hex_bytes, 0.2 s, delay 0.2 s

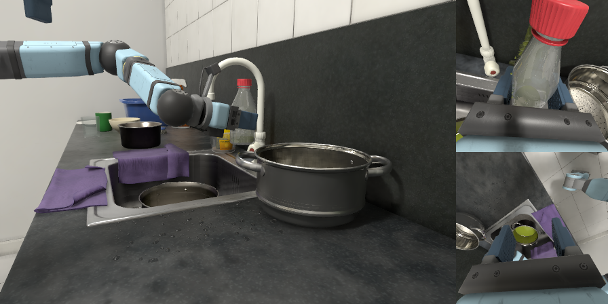R -272 -91 396, 0 100 0, -100 0 3, 60. L 39 80 700, 85 20 48, 49 0 -87, 53. Camera 395, 0 22 98, 100 0 0

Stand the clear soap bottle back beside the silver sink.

8018008008008008005B57907E79E085B7FD7EE7DE
